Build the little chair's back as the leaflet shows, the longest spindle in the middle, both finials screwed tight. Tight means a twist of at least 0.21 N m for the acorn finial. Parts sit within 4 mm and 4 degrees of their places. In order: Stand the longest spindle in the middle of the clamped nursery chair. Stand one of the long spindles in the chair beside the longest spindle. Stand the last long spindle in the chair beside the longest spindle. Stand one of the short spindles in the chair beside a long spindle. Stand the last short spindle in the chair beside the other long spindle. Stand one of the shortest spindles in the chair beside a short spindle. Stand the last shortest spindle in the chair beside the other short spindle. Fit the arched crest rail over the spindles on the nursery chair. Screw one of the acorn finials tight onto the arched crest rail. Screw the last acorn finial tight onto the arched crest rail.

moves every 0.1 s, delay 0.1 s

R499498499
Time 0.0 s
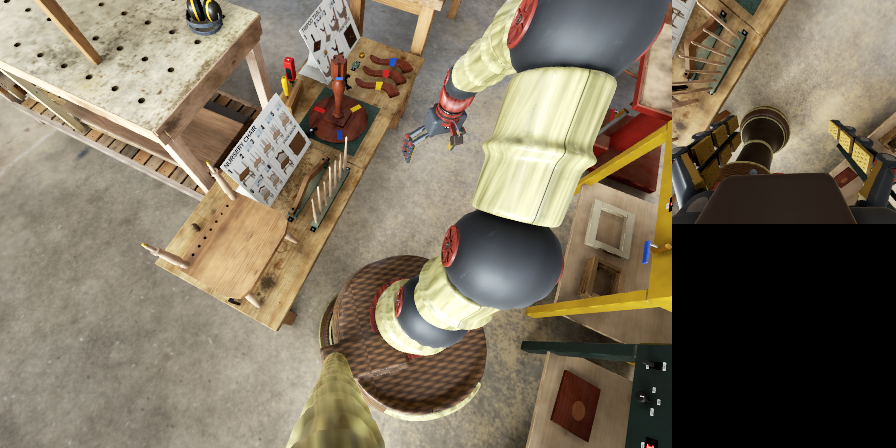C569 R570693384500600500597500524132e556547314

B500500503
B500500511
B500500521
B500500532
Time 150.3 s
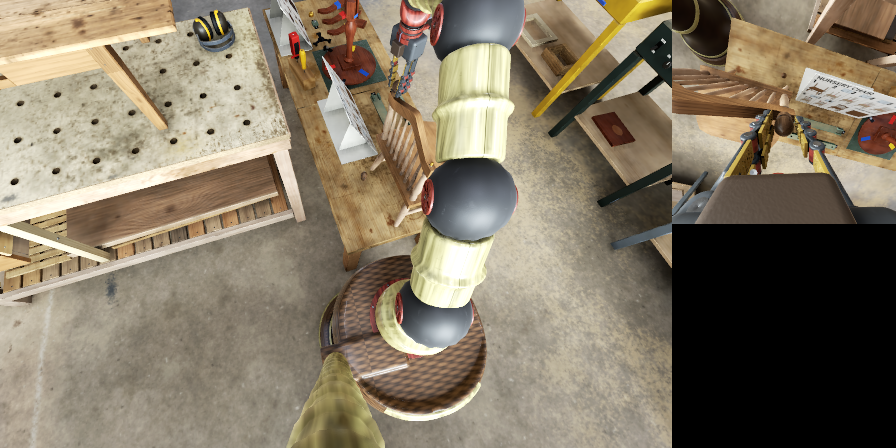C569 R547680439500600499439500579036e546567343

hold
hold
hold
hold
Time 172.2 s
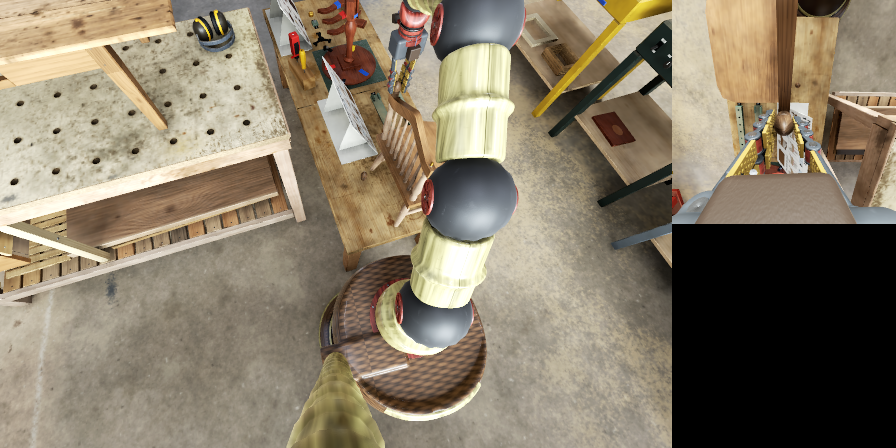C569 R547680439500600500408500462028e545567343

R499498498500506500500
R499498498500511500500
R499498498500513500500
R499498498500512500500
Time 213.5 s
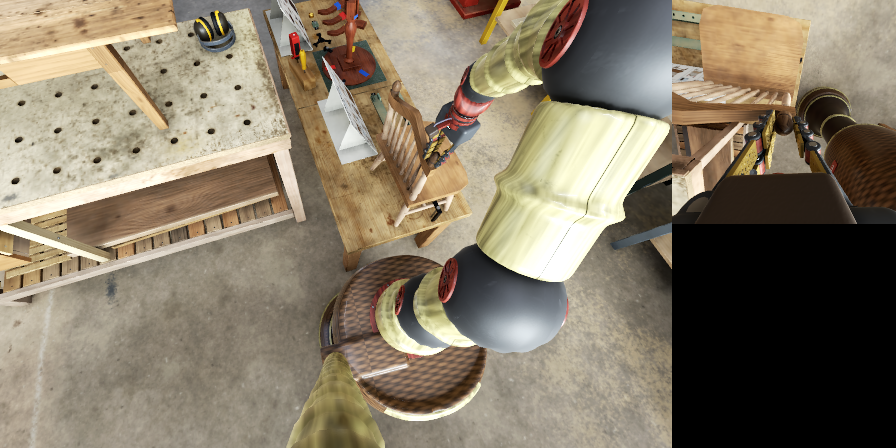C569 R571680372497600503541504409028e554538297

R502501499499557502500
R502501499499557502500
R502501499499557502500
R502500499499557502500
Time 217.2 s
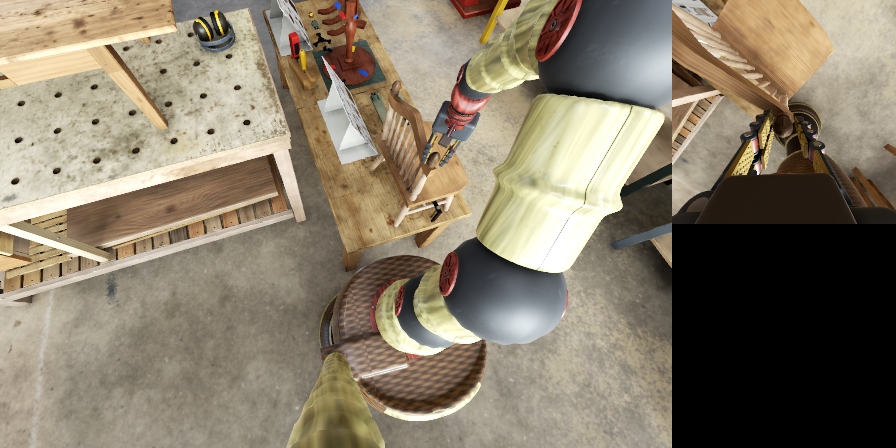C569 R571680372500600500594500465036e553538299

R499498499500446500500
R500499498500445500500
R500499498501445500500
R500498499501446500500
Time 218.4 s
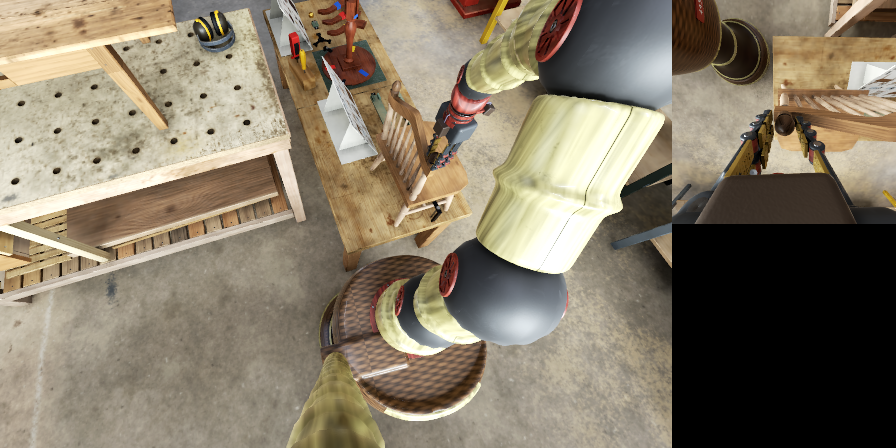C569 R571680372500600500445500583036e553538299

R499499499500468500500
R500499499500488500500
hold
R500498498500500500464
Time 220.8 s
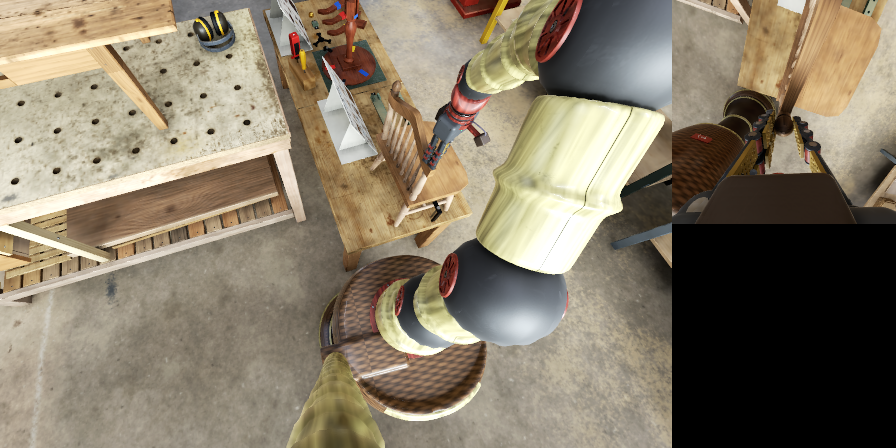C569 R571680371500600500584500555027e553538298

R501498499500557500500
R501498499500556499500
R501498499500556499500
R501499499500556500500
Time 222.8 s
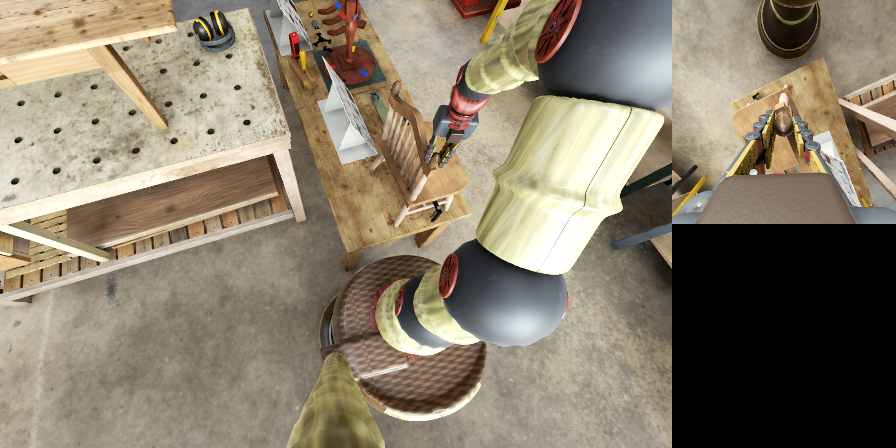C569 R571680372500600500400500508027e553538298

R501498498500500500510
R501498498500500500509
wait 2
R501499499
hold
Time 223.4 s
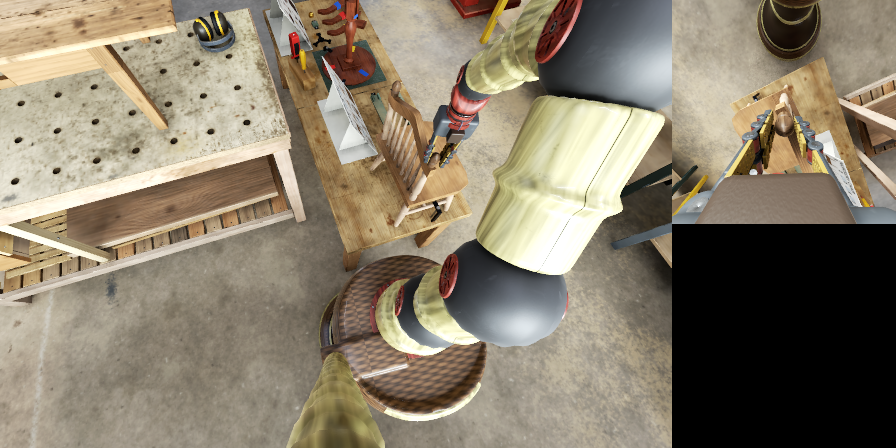C569 R571680371500600500400500508036e553538299

R499499499500488500500
R499498499500466500500
R500498498500450500500
R500498498500445500500
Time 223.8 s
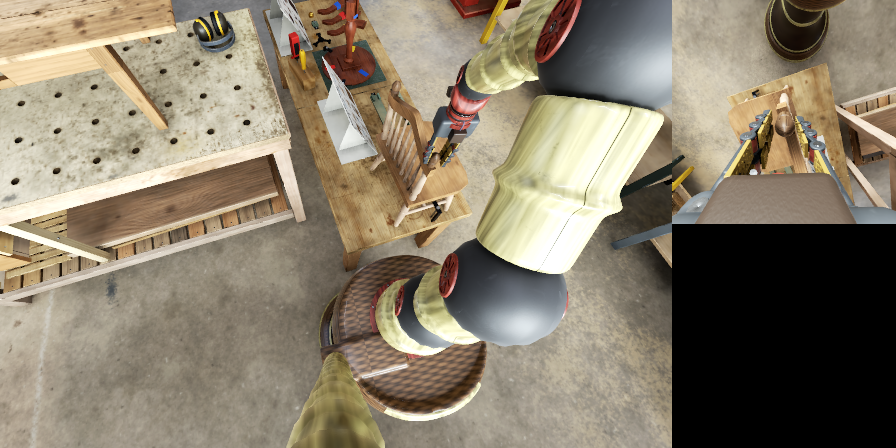C569 R571680372500600500401500485036e553538299

R500499499500445500500
R499499499500445500500
R499499499500444500500
R500498498500444500500
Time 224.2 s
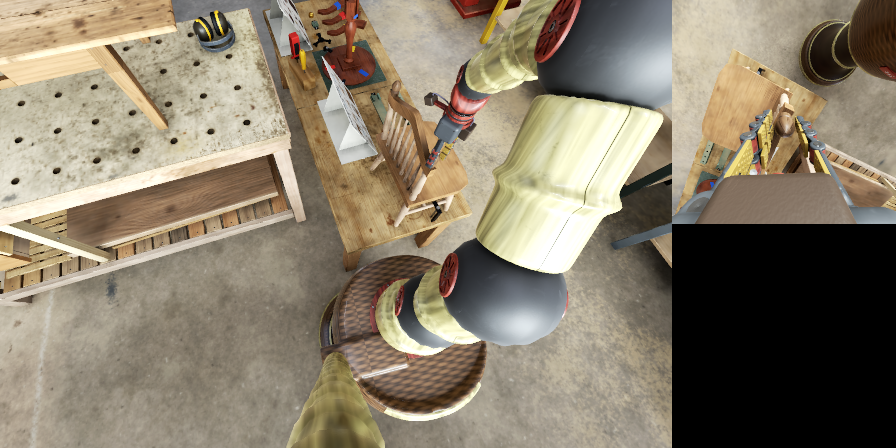C569 R571680372500600500443500418036e553538299

R500498498500444500500
R500498499500444500500
R500499499500445501500
R500499499500445501500
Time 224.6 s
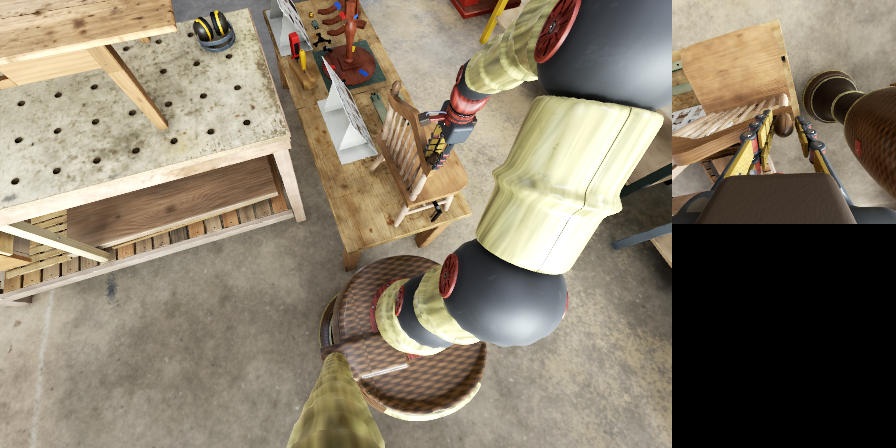C569 R571680372500600500532500405036e553538299

R500499499500444500500
R499498499500444500500
R499498499500445500500
R500498499500445500500
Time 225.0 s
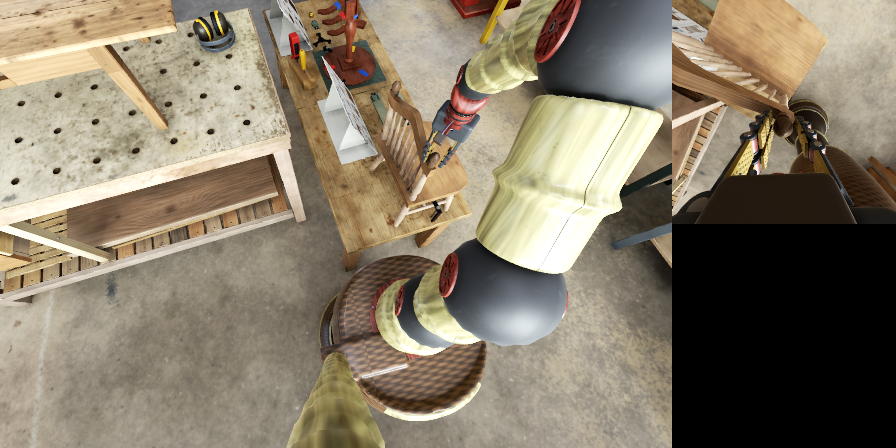C569 R571680372500600500587500450036e553538299

R500499498500444500500
R500499498501444500500
R500499499501444500500
R500498499500444500500
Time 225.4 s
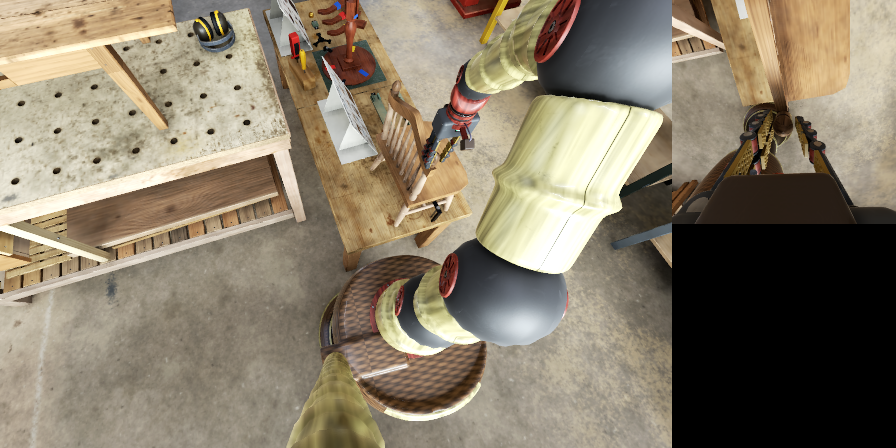C569 R571680372500600500592500539036e553538299

R499498499500445500500
R499498499500445500500
R500498499500444500500
R500498499500444500500
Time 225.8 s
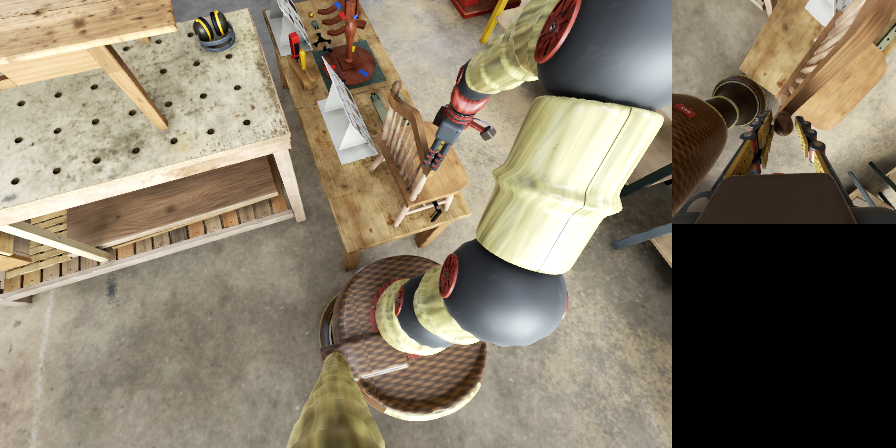C569 R571680372500600500544500590036e553538299

R500499498500445500500
R499499498500445500500
R499499499500444500500
R500498499500444500500
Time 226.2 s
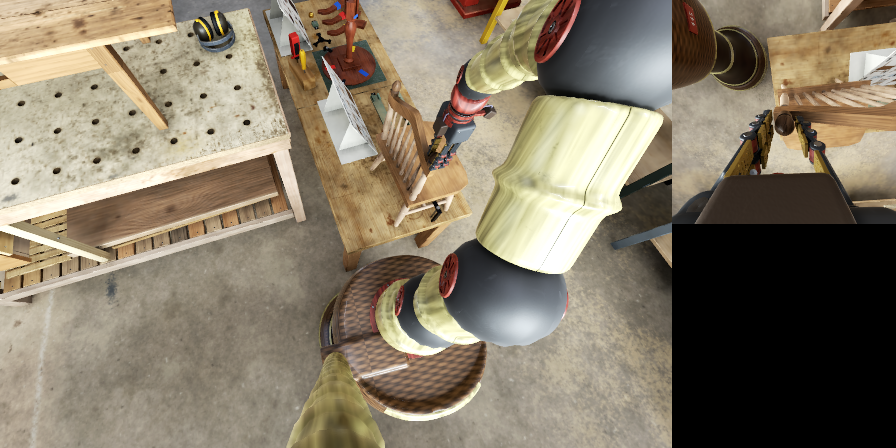C569 R571680372500600500464500593036e553538299

R500498499500457500500
R500498499501479500500
R499499499501494500500
hold
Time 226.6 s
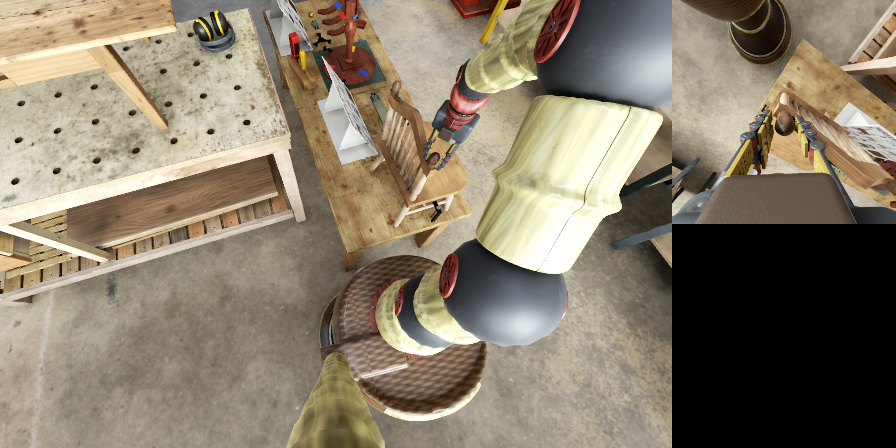C569 R571680372500600500417500556036e553538299

R500498498500500500464
hold
hold
hold
hold
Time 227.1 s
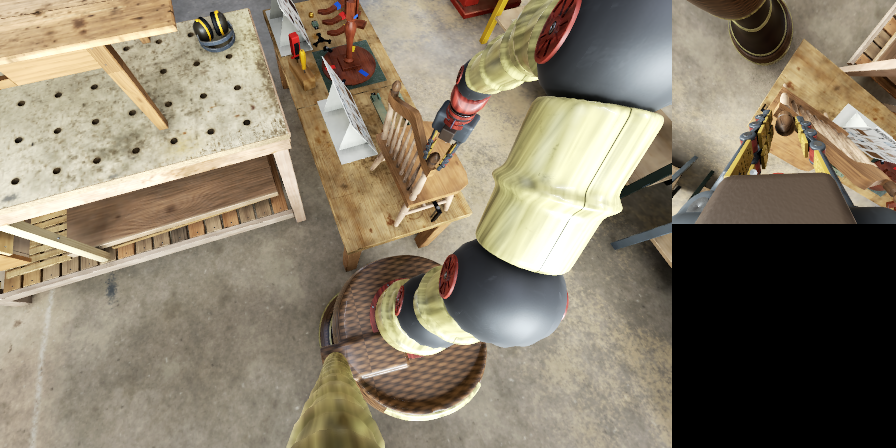C569 R571680372500600500417500556036e553538299

R499499499
hold
hold
hold
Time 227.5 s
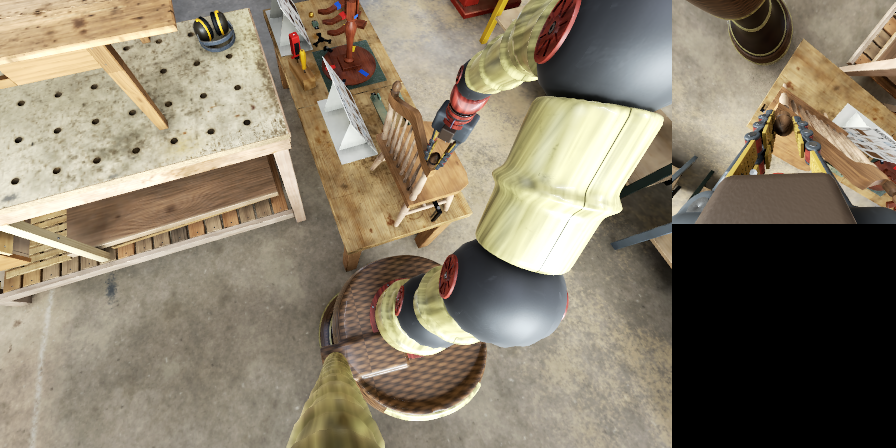C569 R571680372500600500417500556028e553538298

hold
R501499498500513500500
R501499498500535500500
R501499498500550500500
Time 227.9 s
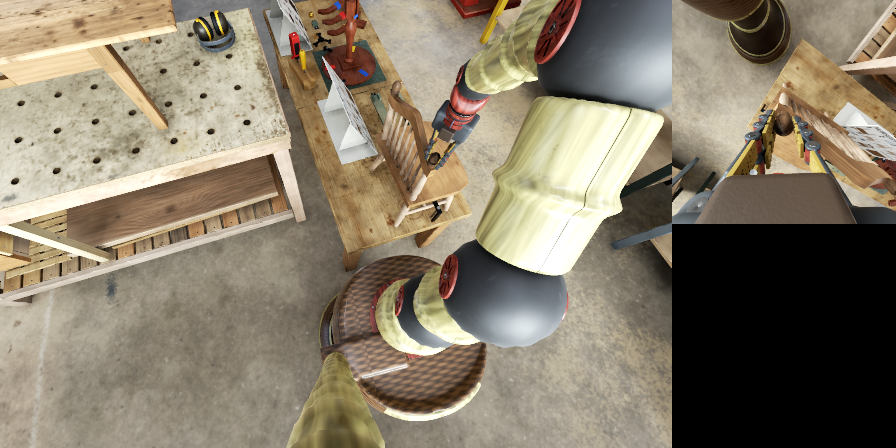C569 R571680372500600500425500567027e553538298

R501499498500555500500
R501499498500556500500
R501499498500557500500
R500499498500557500500
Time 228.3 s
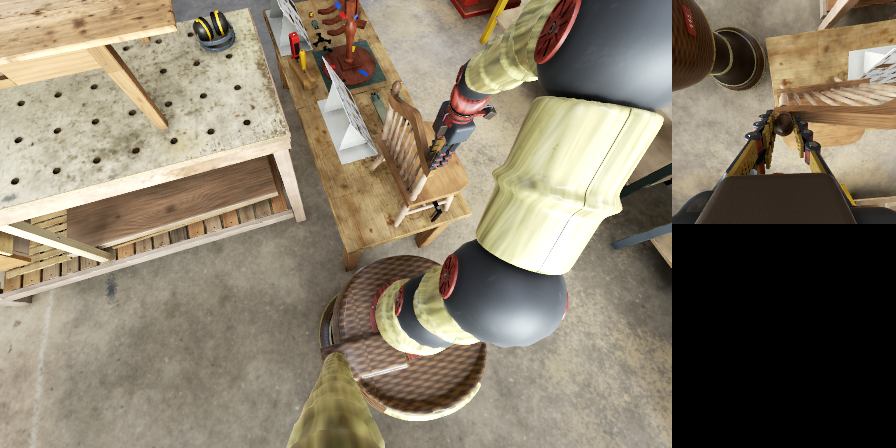C569 R571680372500600500485500599027e553538299

R500499498500556500500
R500499498500556500500
R500499498500556500500
R500499499500556500500
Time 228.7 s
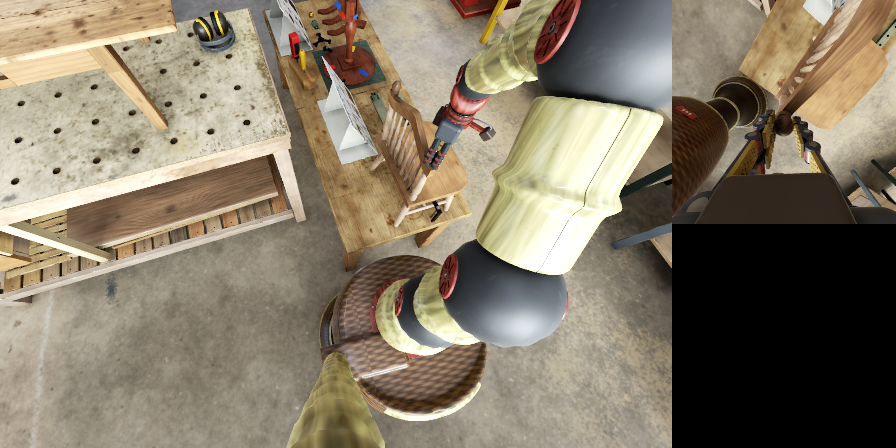C569 R571680372500600500563500577027e553538299

R500499499500556500500
R500499499500556500500
R501499499500556500500
R501499499500555500500
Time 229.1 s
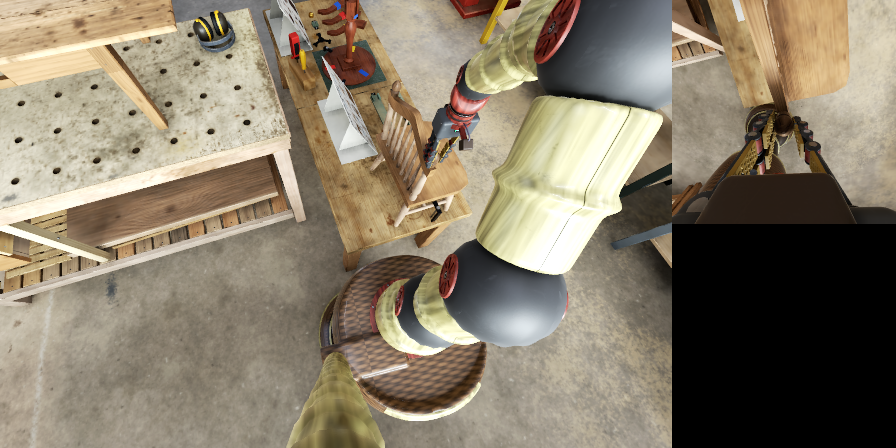C569 R571680372500600500600500506027e553538299

R501499499500555500500
R501499499500556500500
R501499499500556499500
R501499499500556499500
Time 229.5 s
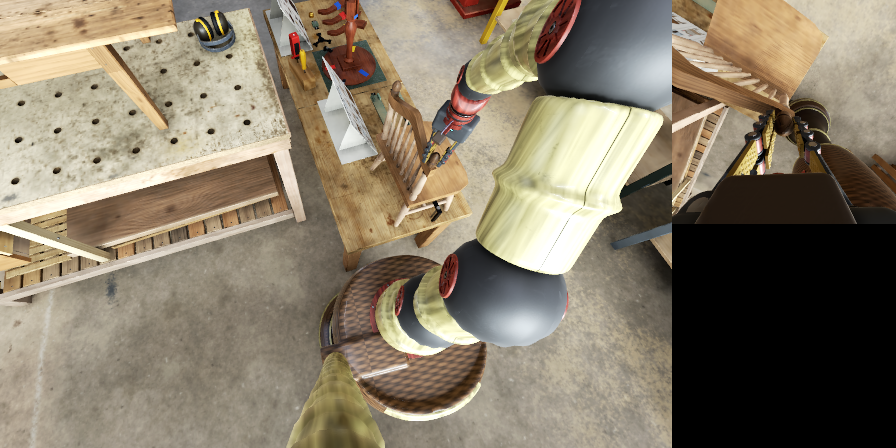C569 R571680372500600500565500424027e554538299

R501499499500556500500
R501499499500556500500
R502499499500555500500
R502499499500555500500
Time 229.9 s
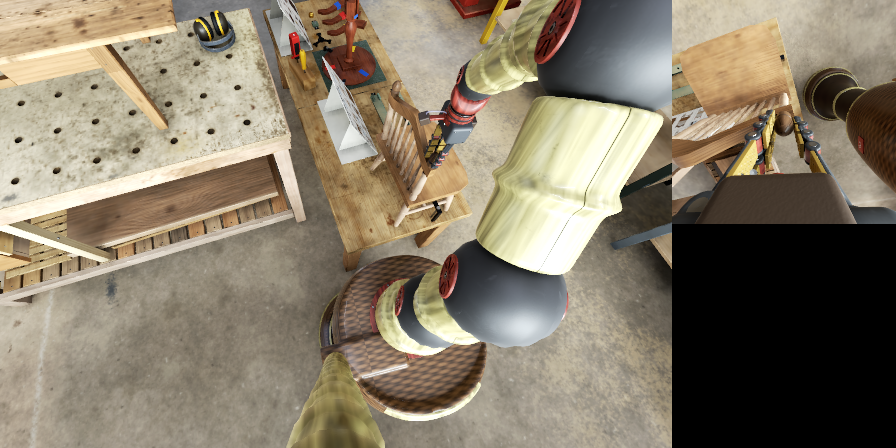C569 R571680372500600500498500400027e553538299

R502499499500556499500
R502499499499556499500
R502499499499556500500
R502499498500556500500
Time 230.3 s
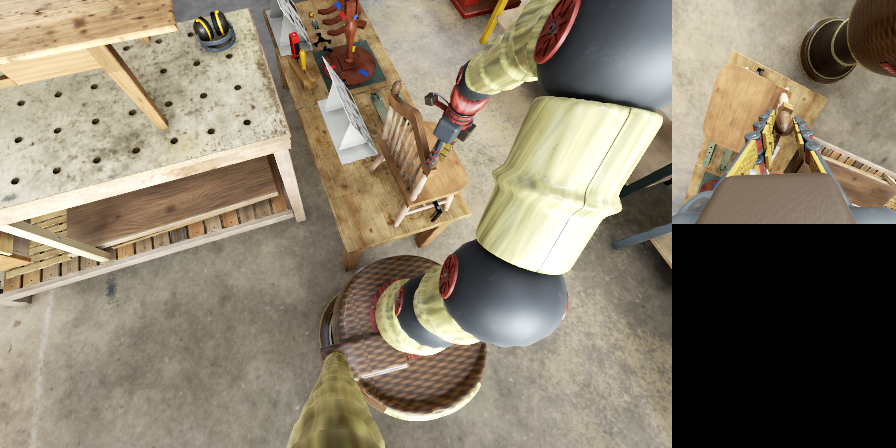C569 R571681372500600500425500434027e554538299

R502499498500556500500
R502499498500543500500
R501499498500521500500
hold
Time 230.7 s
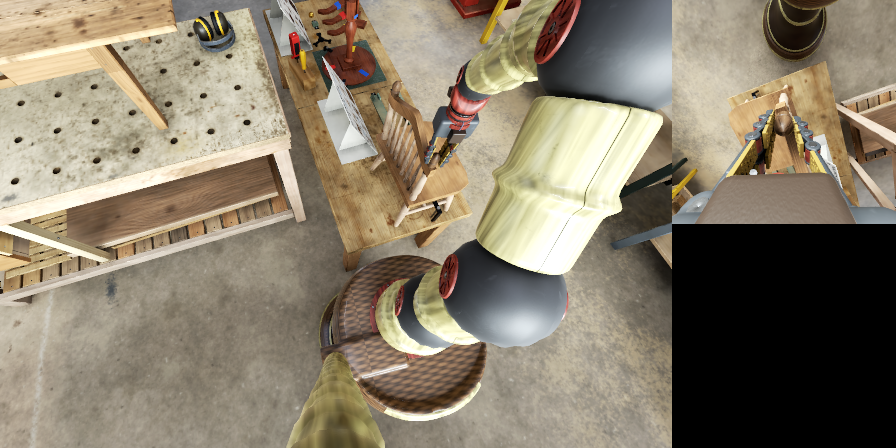C569 R571681372500600500400500503027e554538299

hold
R501498498500500500510
R501498498500500500509
hold
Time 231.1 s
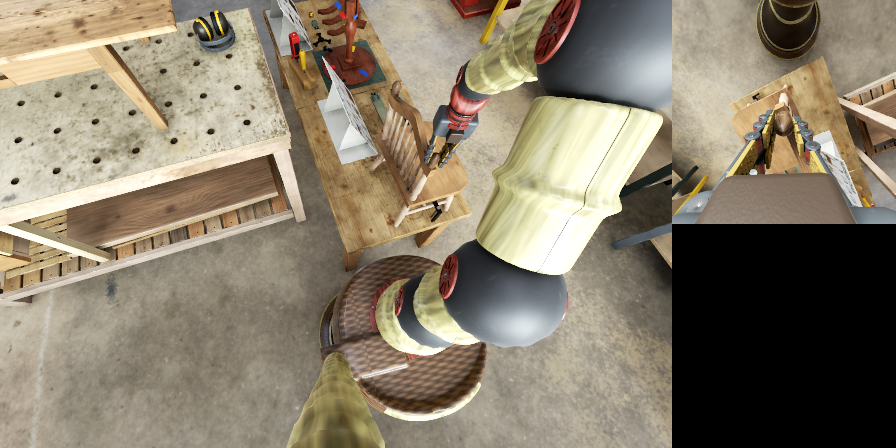C569 R571681372500600500400500509027e553538299

hold
hold
hold
R500499499500496500500
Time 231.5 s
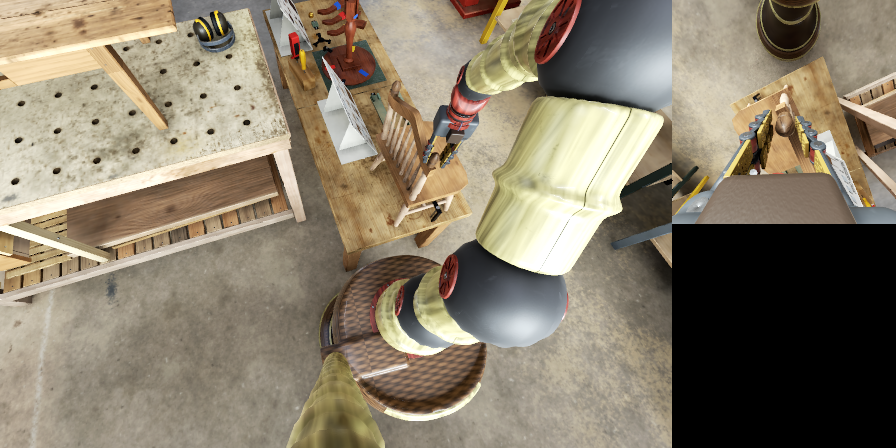C569 R571680372500600500400500509037e553538299

R500499499500477500500
R500499499500456500500
R499498499500446500500
R499498499500445500500
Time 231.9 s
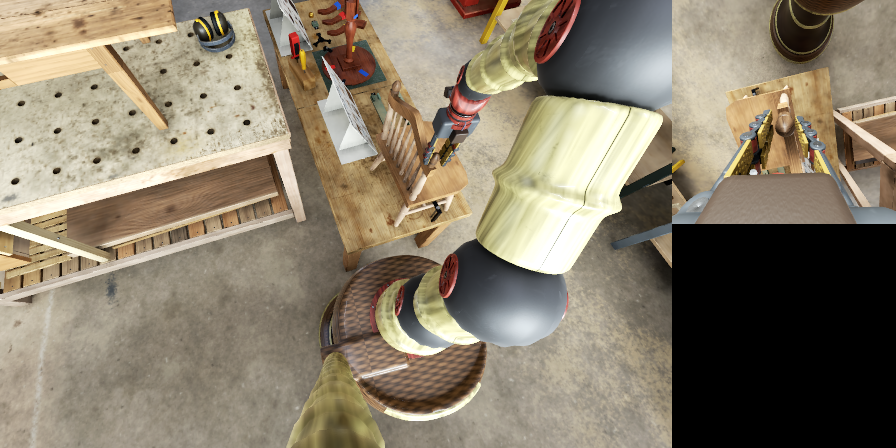C569 R571681372500600500403500476036e553538299

R500498499500444500500
R500499498500444500500
R500499498501444500500
R499499499500445500500
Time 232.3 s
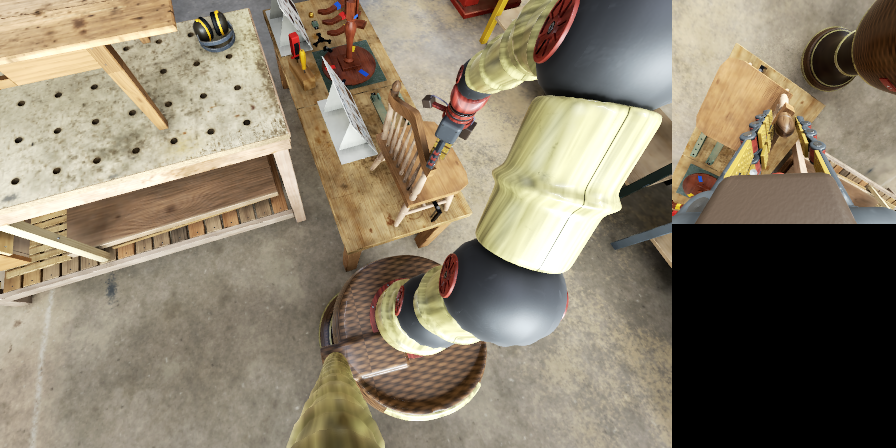C569 R571681372500600500452500412036e553538299

R500498499500445500500
R500498499500444500500
R500498498500444501500
R499498498500444500500
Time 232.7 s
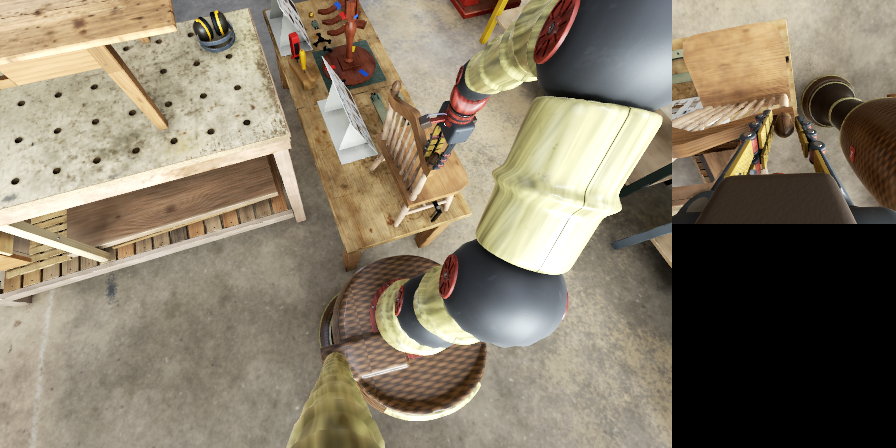C569 R571681372500600500532500405036e553538299

R500499499500445500500
R500499499500445500500
R500498499500444500500
R500498499500444500500
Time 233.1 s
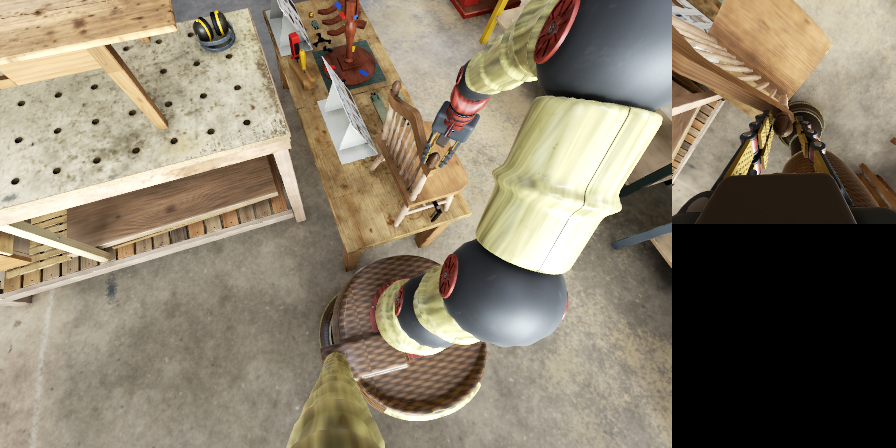C569 R571681372500600500591500459036e553538299

R499499499500444500500
R499499499500445500500
R500498499500445500500
R500498499500444500500
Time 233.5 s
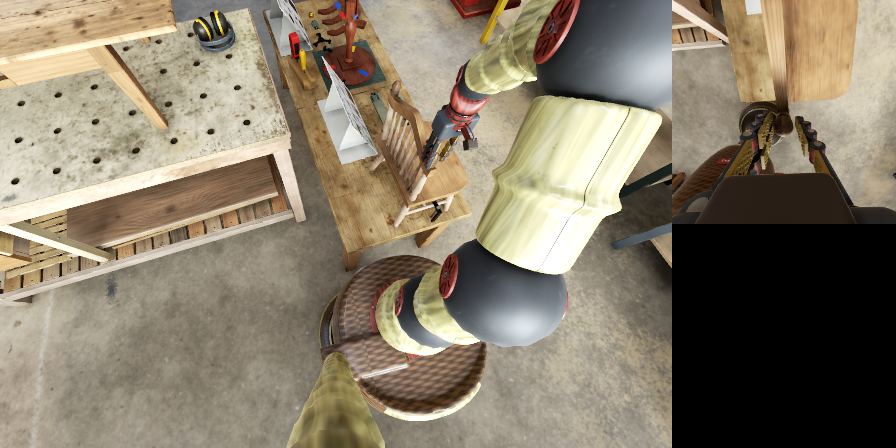C569 R571681372500600500592500539036e553538299

R500499499500444500500
R499499498500444500500
R500498498500445500500
R500498499500445500500
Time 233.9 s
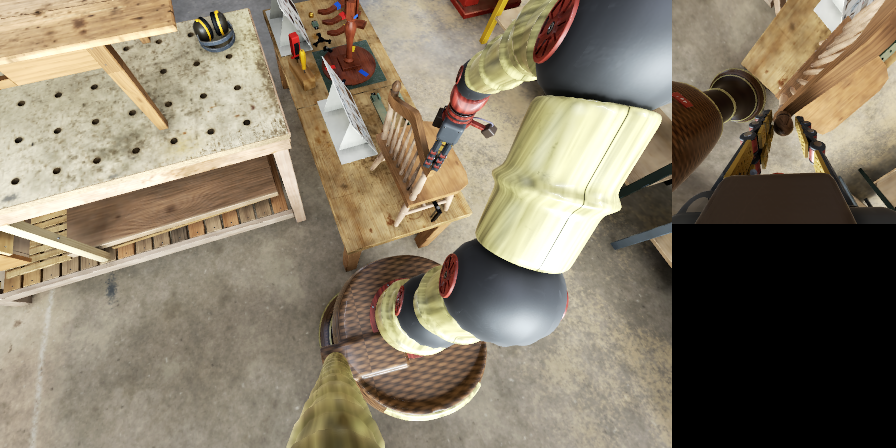C569 R571681372500600500534500594036e553538299

R500498499500444501500
R499499499500444501500
R500499499501444500500
R500499499501448500500
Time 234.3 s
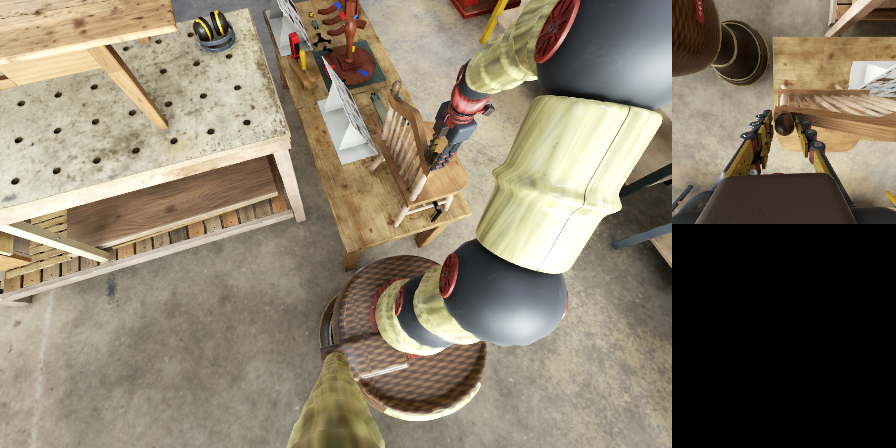C569 R571681372500600500445500583036e553538299

R499498498500468500500
R499498498500488500500
hold
R500498499500500500463
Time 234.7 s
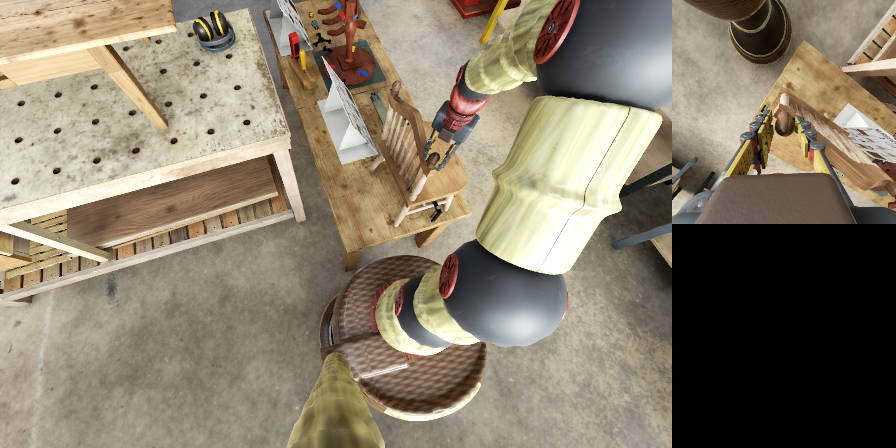C569 R571681372500600500417500555036e553538299

hold
hold
hold
hold
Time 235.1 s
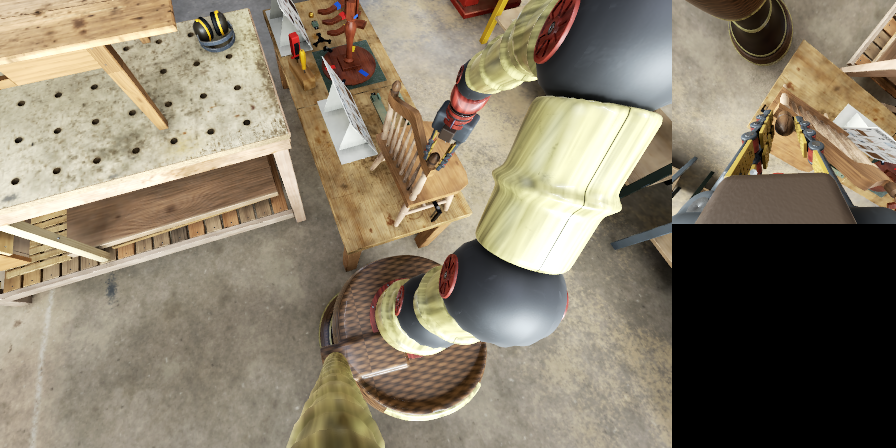C569 R571681372500600500417500556029e553538299

hold
hold
hold
R501499498500504500500
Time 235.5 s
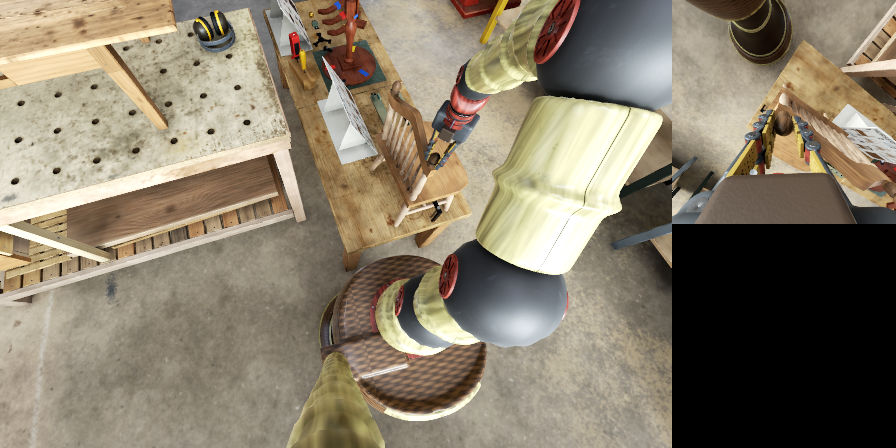C569 R571681372500600500417500556027e553538299

R501499498500523500500
R501499498500544500500
R501499498500554500500
R501499498500556500500
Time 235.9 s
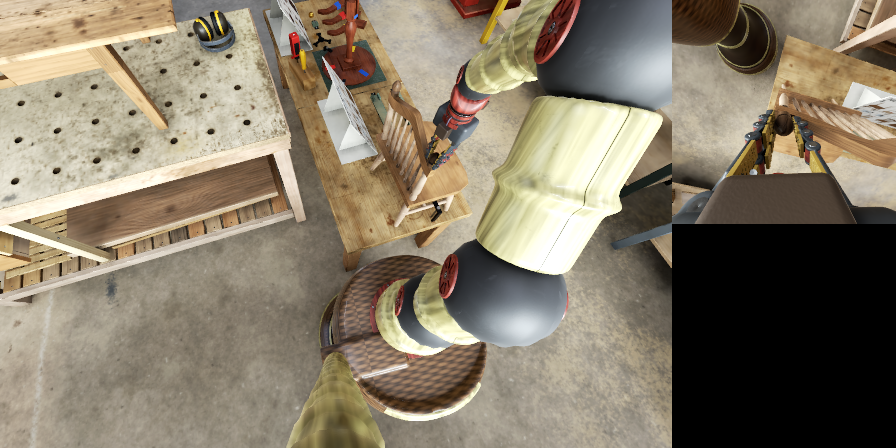C569 R571681372500600500447500585027e553538299

R501499498500556500500
R500499498500557500500
R500499498500557500500
R500499498500556500500
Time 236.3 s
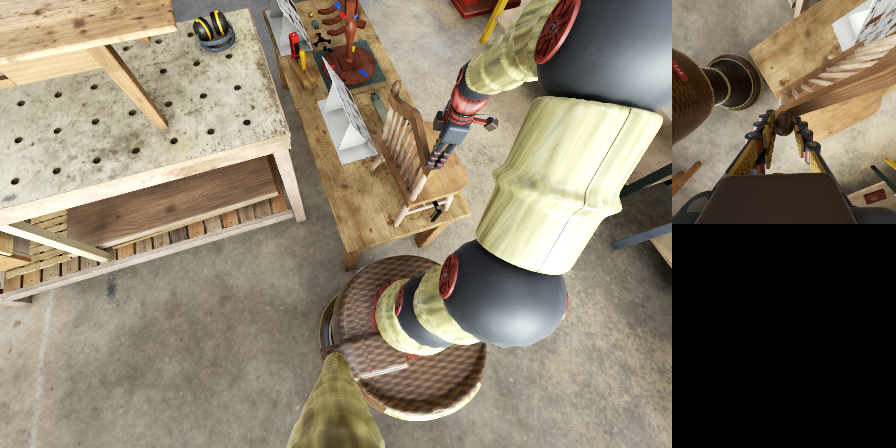C569 R571681372500600500527500596027e553538299

R500499498500555500500
R500499499500556500500
R500499499500556500500
R500499499500556500500
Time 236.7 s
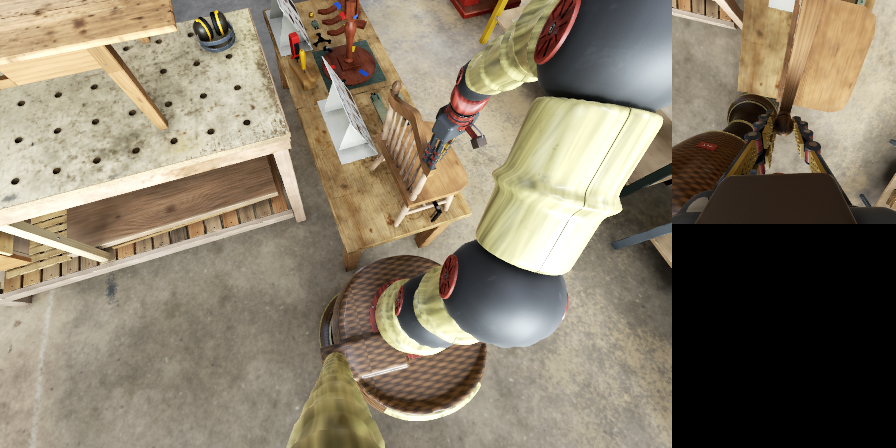C569 R571681372500600500589500545027e553538299

R500499499500556500500
R501499499500556500500
R501499499500555500500
R501499499500555500500
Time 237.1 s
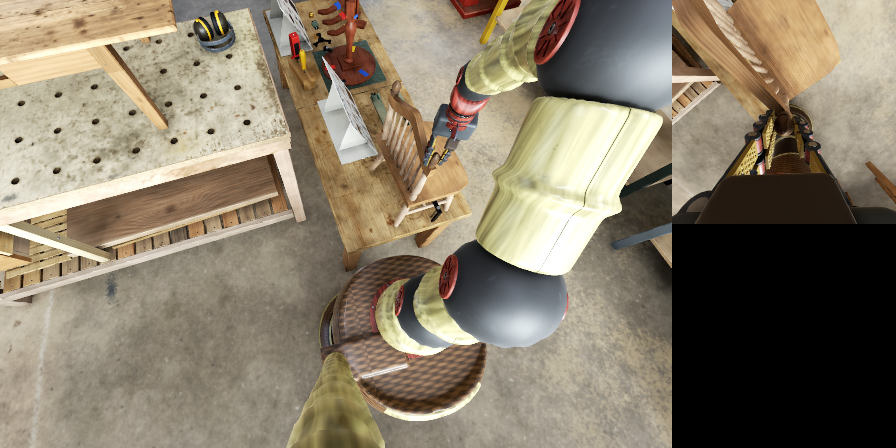C569 R571681372500600500594500465027e553538299

R501499499500556500500
R501499499500556500500
R501499499500556500500
R501499499500556500500
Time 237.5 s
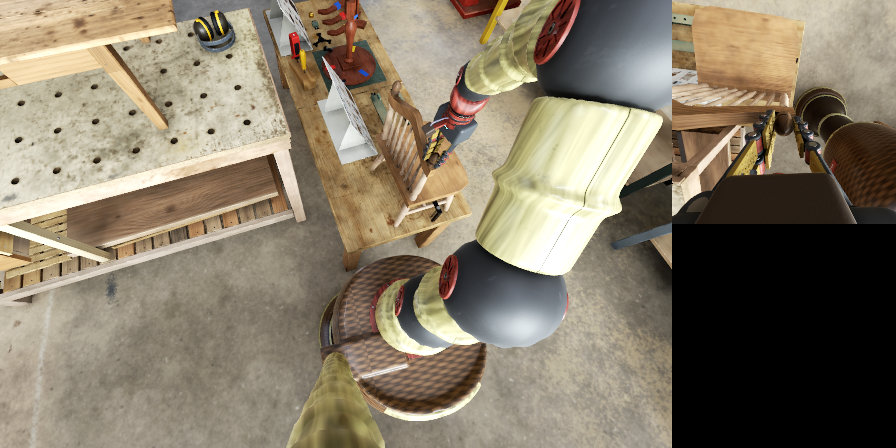C569 R571681372500600500538500408027e553538299

R502499499500556500500
R502499499500556500500
R502499499500556500500
R502499499500555500500
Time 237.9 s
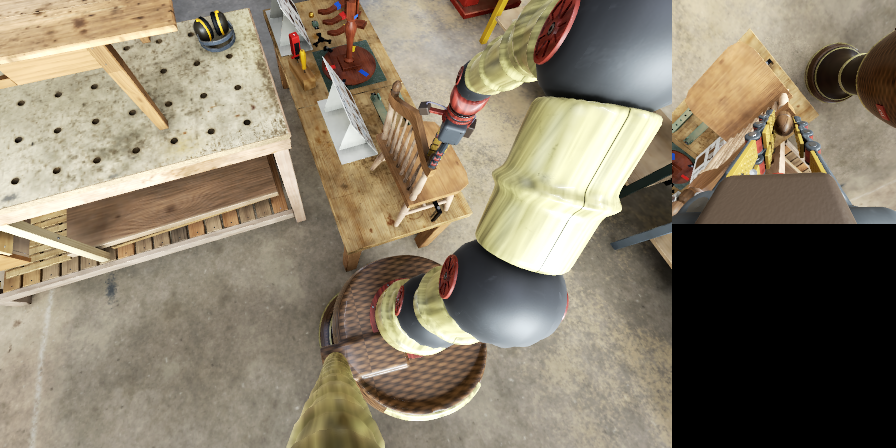C569 R571681372500600500458500409027e554538299

R502499499500555500500
R502499498500556500500
R502499498500556500500
R502499498500552500500
